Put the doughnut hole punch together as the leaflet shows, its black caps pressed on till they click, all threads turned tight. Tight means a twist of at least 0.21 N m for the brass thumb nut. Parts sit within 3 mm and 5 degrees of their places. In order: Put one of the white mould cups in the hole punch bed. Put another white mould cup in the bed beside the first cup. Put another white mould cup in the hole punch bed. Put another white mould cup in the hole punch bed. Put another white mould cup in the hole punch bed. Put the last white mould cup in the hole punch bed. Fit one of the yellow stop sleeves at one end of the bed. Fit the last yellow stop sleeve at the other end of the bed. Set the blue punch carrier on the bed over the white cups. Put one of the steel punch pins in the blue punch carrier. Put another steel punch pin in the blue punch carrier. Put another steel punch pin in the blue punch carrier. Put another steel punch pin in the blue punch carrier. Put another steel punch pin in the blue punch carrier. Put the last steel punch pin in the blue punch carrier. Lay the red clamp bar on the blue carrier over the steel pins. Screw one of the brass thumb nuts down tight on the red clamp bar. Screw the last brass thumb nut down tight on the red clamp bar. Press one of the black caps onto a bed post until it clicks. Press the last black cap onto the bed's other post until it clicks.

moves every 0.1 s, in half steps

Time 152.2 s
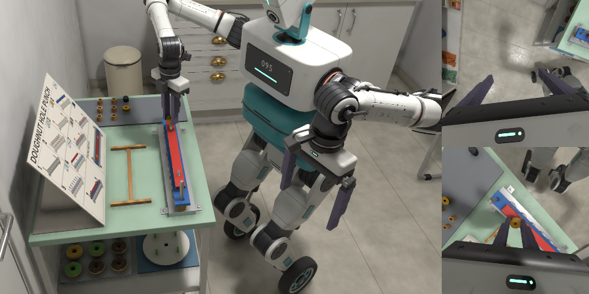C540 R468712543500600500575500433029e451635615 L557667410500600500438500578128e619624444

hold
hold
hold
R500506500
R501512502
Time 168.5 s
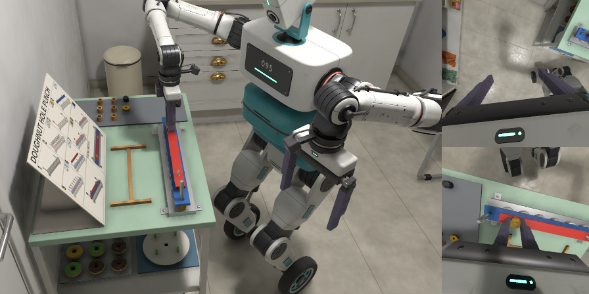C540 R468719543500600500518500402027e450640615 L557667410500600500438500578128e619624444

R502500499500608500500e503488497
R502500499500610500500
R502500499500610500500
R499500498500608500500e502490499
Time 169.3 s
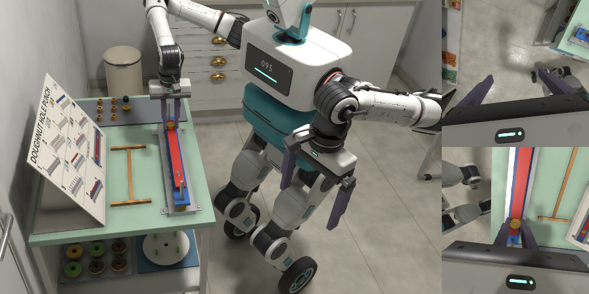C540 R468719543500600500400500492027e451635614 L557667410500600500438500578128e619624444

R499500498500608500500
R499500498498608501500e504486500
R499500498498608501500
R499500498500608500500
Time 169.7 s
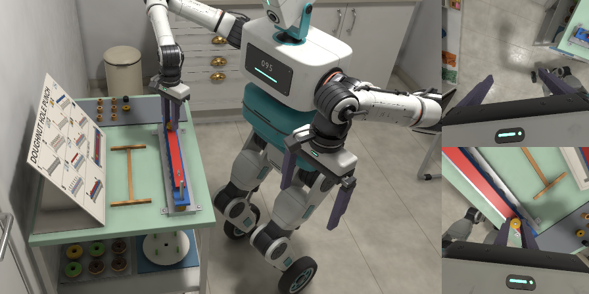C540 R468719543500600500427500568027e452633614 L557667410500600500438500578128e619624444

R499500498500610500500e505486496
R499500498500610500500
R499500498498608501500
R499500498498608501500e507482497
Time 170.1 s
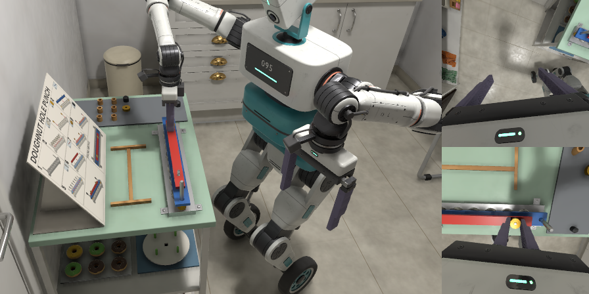C540 R468719543500600500502500600027e452630613 L557667410500600500438500578128e619624444

R499500498500608500500
R500500500500608500500
R500500500500608500500
R500500500500600500511e508482494
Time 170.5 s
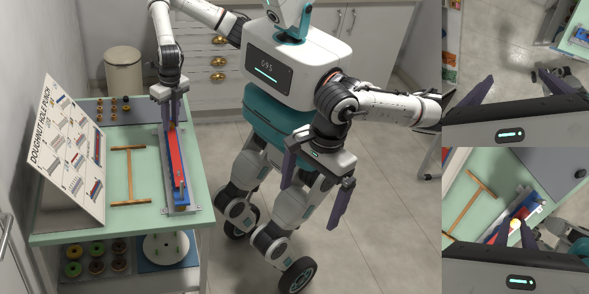C540 R468719543500600500575500566027e454627613 L557667410500600500438500578128e619624444

R500500500500562500500
R500500500500522500500
hold
R500500500500492500500
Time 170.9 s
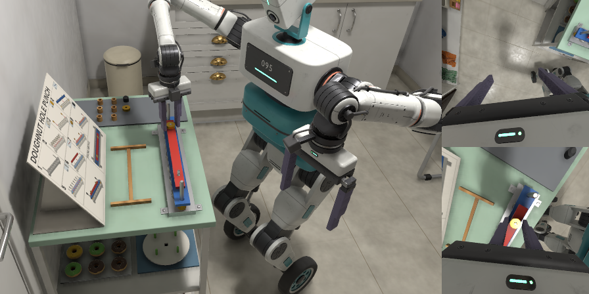C540 R468719543500600500585500552038e455625612 L557667410500600500438500578128e619624444

R500500500500452500500
R500500500500412500500
R500502500500396500500
R500500500500392500500e495512503
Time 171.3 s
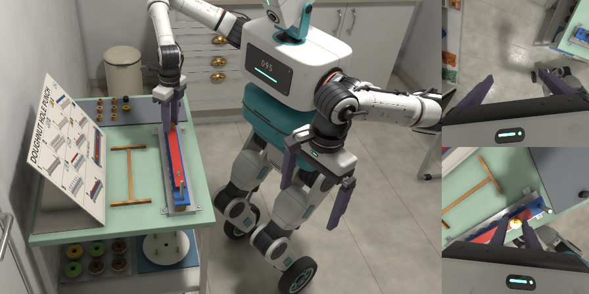C540 R468719543500600500536500593038e453628613 L557667410500600500438500578128e619624444

R500500500500392500500
R500500500500392500500
R500500500500392500500
R500500500498392501500e498510505
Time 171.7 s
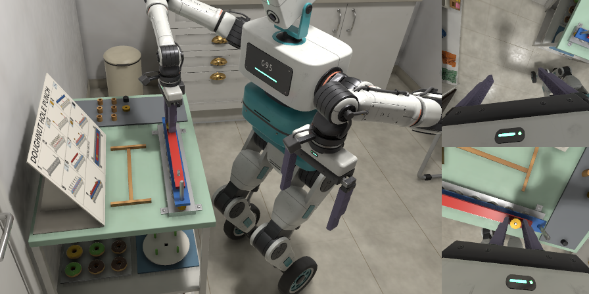C540 R468719543500600500455500589038e452631613 L557667410500600500438500578128e619624444

R500500500500392500500
R500500500500392500500
R500500500500392500500e497508503
R500500500500392500500
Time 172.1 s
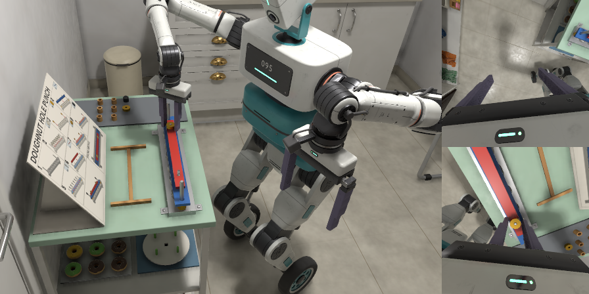C540 R468719543500600500404500526038e451634614 L557667410500600500438500578128e619624444

R500500500500390500500
R500500500500392500500
R500500500500392500500e498508501
R500500500500392500500
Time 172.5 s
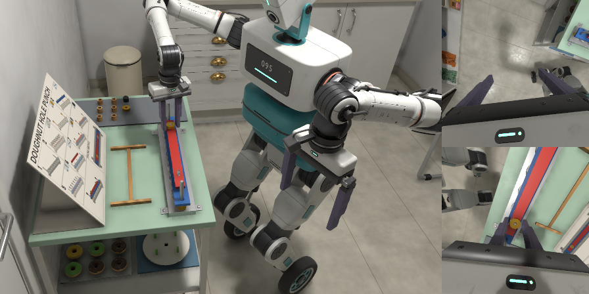C540 R468719543500600500416500446038e451636614 L557667410500600500438500578128e619624444

R500500500500392500500
R500502500500392500500e497508499
R500502500500392500500
R500500500500392500500
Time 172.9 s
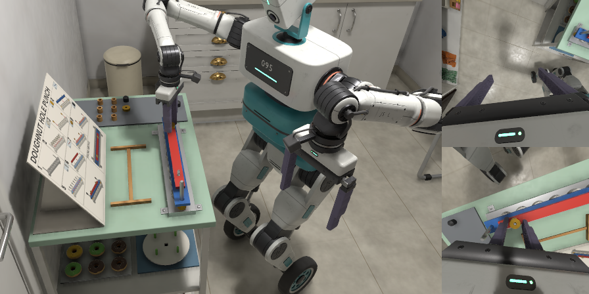C540 R468719543500600500484500401038e450639615 L557667410500600500438500578128e619624444

R500500500500392500500e499504503
R500500500500392500500
R500498500501392502500
R500500500501392502500
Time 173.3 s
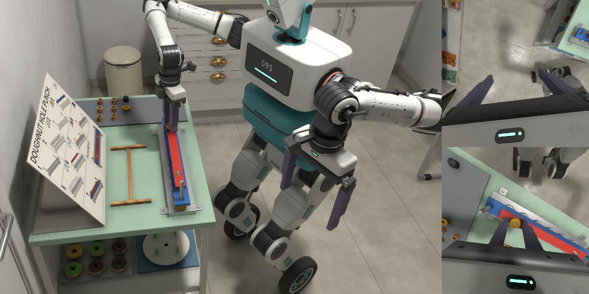C540 R468719543500600500562500422038e449640615 L557667410500600500438500578128e619624444

R500500500500392500500e499506498
R500500500502392499500
R500500500500392500500
R500502500500398500500e499506498
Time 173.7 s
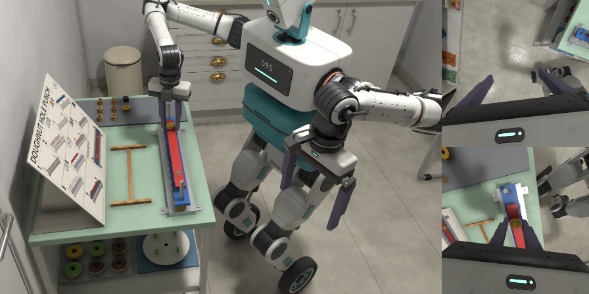C540 R468719543500600500600500493038e449643615 L557667410500600500438500578128e619624444

R501500502500438500500
R500500500500480500500
R500500500
R500500500500500500480
hold
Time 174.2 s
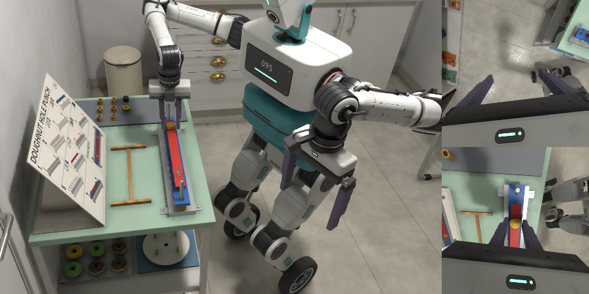C540 R468719543500600500599500511038e449643615 L557667410500600500438500578128e619624444

hold
hold
hold
hold
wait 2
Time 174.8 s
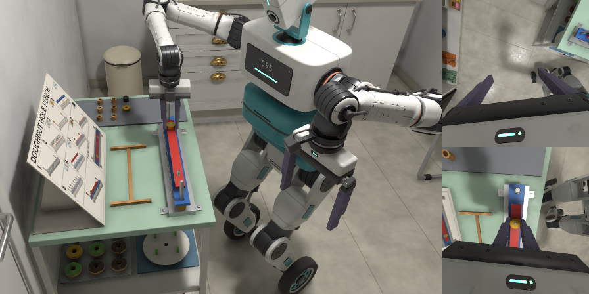C540 R468719543500600500599500511029e449643615 L557667410500600500438500578128e619624444

R500500500501546502500
R500500500500592500500
R500500500500608500500e502490499
R500500500500608500500
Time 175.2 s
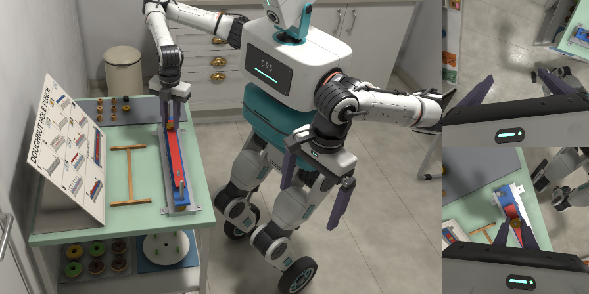C540 R468719543500600500590500456029e449642615 L557667410500600500438500578128e619624444

R500500500500608500500
R500500500500608500500e503490497
R500500500500608500500
R500500500500608500500
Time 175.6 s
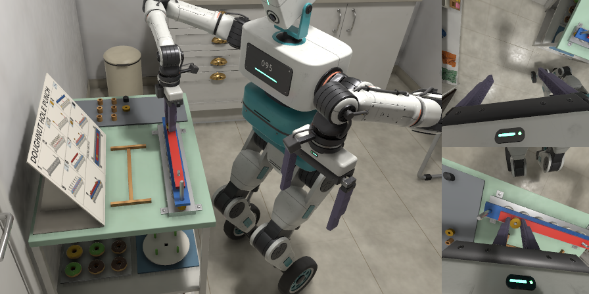C540 R468719543500600500529500404029e450640615 L557667410500600500438500578128e619624444

R502500499500610500500e503488497
R502500499500610500500
R502500499500608500500
R501500497500608500500e503488497
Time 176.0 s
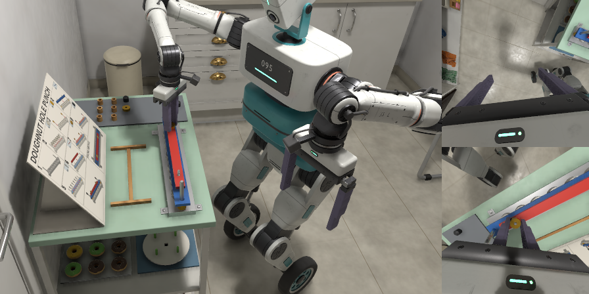C540 R468719543500600500448500415029e450638615 L557667410500600500438500578128e619624444

R501500497500608500500
R501500497500608500500
R501500497499608498500e504488498
R501500497497608499500
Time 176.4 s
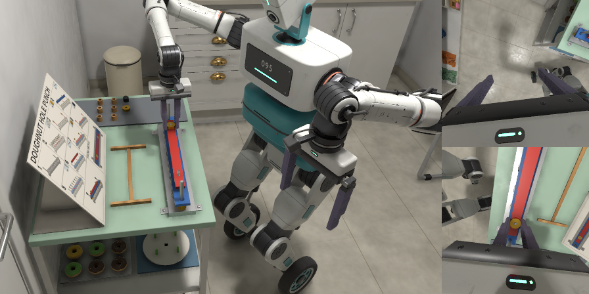C540 R468719543500600500402500482029e451636614 L557667410500600500438500578128e619624444

R499500498498608501500
R499500498500608500500e503488497
R499500498500610500500
R499500498500610500500
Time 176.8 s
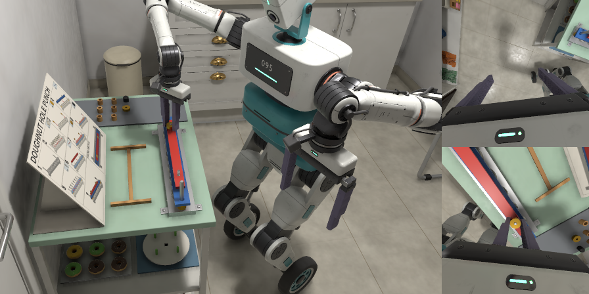C540 R468719543500600500421500561029e451633614 L557667410500600500438500578128e619624444

R499500498500608500500e505486497
R499500498498608501500
R499500498498608501500
R499500498500608500500e506484493
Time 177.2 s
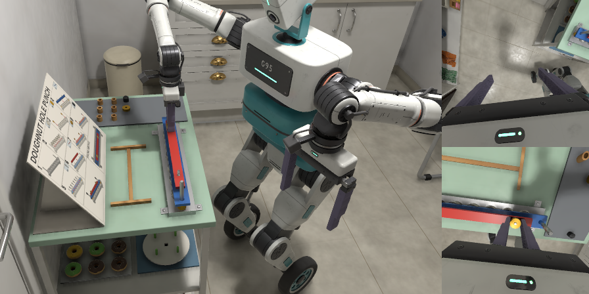C540 R468719543500600500492500600029e452631614 L557667410500600500438500578128e619624444

R499500498500608500500
R500500500500608500500
R500500500500608500500e507482497
R500500500500602500510
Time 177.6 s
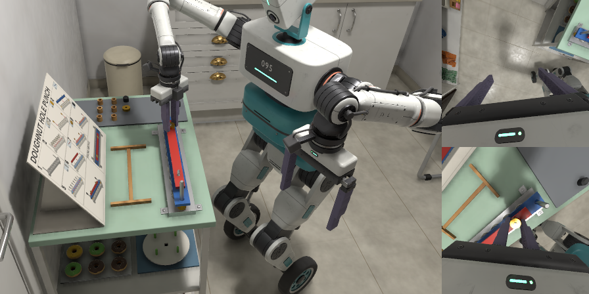C540 R468719543500600500568500573029e454627612 L557667410500600500438500578128e619624444

R500500500500562500509
R500500500500520500500
hold
R500500500500492500500
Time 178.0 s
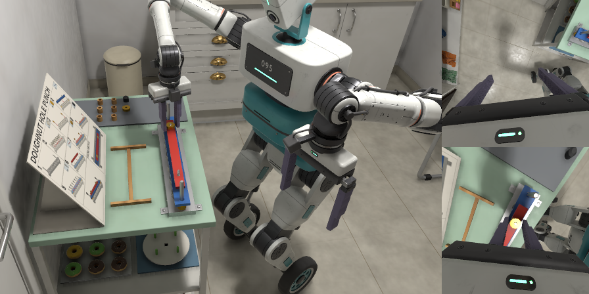C540 R468719543500600500586500551038e454626612 L557667410500600500438500578128e619624444

R500500500500456500500
R501500502500416500500
R500500500500398500500e495512504
R500502500500396500500
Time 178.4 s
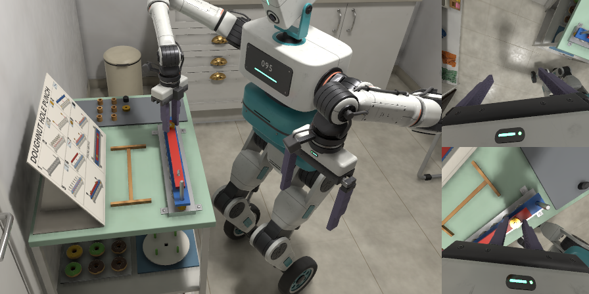C540 R468719543500600500547500588038e453628613 L557667410500600500438500578128e619624444

R500500500500396500500
R500500500500396500500
R500500500500396500500e496510502
R500500500500396500500
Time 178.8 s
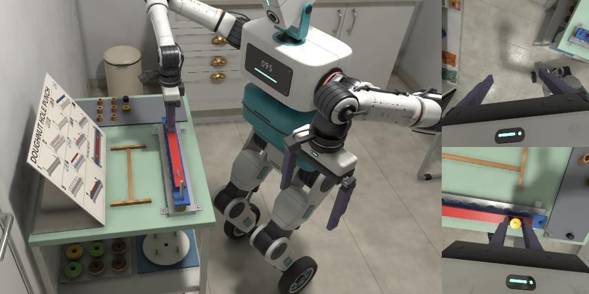C540 R468719543500600500469500595038e452631613 L557667410500600500438500578128e619624444

R500500500500396500500
R500500500500396500500e496510502
R500500500500396500500
R500500500500396500500
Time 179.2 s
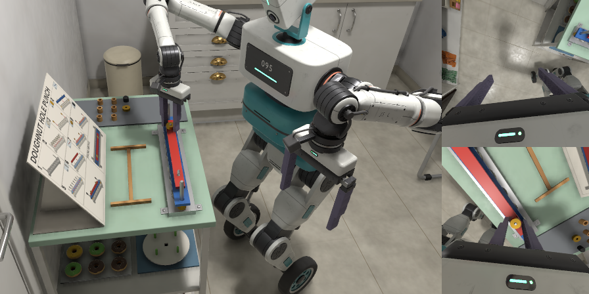C540 R468719543500600500410500544038e451634614 L557667410500600500438500578128e619624444

R500500500500396500500e497508503
R500500500500398500500
R502500499500398500500
R500502500500396500500e497512499
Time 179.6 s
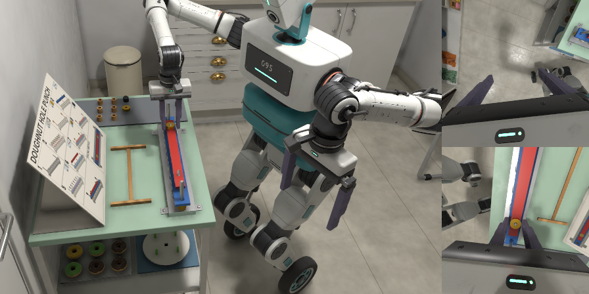C540 R468719543500600500406500466038e450636614 L557667410500600500438500578128e619624444

R500502500500396500500
R500498500500396500500e498508501
R500500500500396500500
R500500500500396500500e499504503
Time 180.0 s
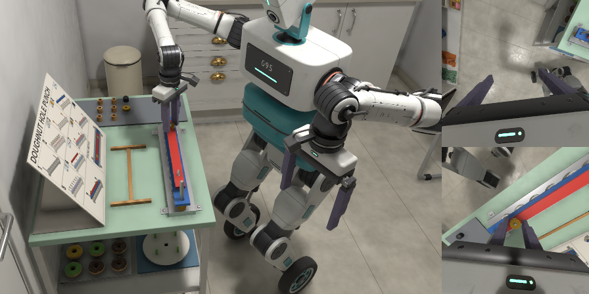C540 R468719543500600500459500409038e450639615 L557667410500600500438500578128e619624444

R500500500500396500500
R500500500500396500500
R500500500502396499500
R500500500500404500500e499504498
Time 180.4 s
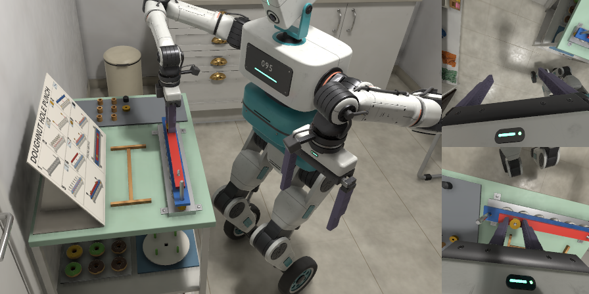C540 R468719543500600500537500407038e449641615 L557667410500600500438500578128e619624444

R500500500500440500500
hold
hold
R500500500501500502480
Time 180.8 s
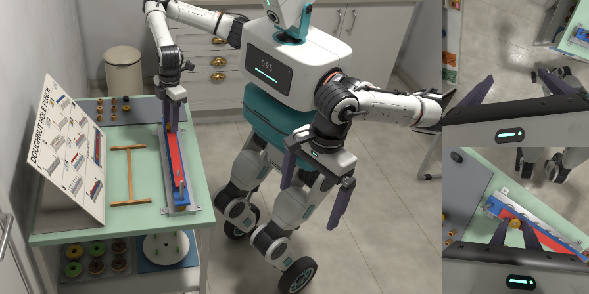C540 R468719543500600500560500420038e449641615 L557667410500600500438500578128e619624444

hold
hold
hold
hold
